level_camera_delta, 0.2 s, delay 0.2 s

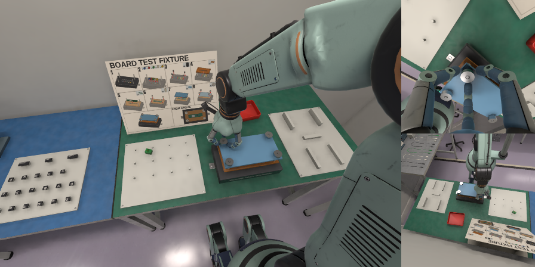R 83 526 326, 0 100 -1, 94 0 35, 35, tips 0 -26 147, 22 12 146, -22 13 146. Base. Head -10 56. Camera 643, 0 83 56, 100 0 0

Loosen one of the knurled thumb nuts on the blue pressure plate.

R500500500500606499501t500500500i500500500m500500500
